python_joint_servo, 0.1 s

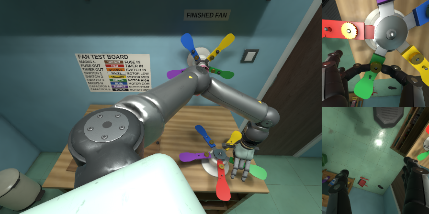R joints -38 143 47 102 -76 37 54, 522 -271 453, 0 0 -100, 0 100 0, 126, tips 0 -75 145, 23 74 147, 0 74 147, -23 74 147. L joints 84 33 -107 82 -69 -2 10, 571 214 112, 0 -1 -100, 63 77 -1, 18, tips 0 20 129, 23 -82 143, 0 -16 131, -23 -83 143. Torso joints 872. Base. Head 64 42. Camera 92 74 785, 32 66 -67, 90 -44 0
right.servo_j([-0.656, 2.501, 0.827, 1.778, -1.323, 0.653, 0.948])
right.gripper.move(0.126)
right.move_thumb(0.000, -0.075, 0.145)
right.move_index(0.023, 0.074, 0.147)
right.move_middle(0.000, 0.074, 0.147)
right.move_ring(-0.023, 0.074, 0.147)
left.servo_j([1.467, 0.577, -1.868, 1.426, -1.196, -0.034, 0.169])
left.gripper.move(0.018)
left.move_thumb(0.000, 0.020, 0.129)
left.move_index(0.023, -0.082, 0.143)
left.move_middle(0.000, -0.016, 0.131)
left.move_ring(-0.023, -0.083, 0.143)
torso.move(0.872)
base.move(0.000, 0.000, 0.000)
head.move(1.114, 0.739)

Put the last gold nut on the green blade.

left.servo_j([1.474, 0.575, -1.883, 1.426, -1.187, -0.023, 0.069])
left.gripper.move(0.003)
left.move_thumb(0.000, 0.017, 0.127)
left.move_middle(0.000, -0.010, 0.129)
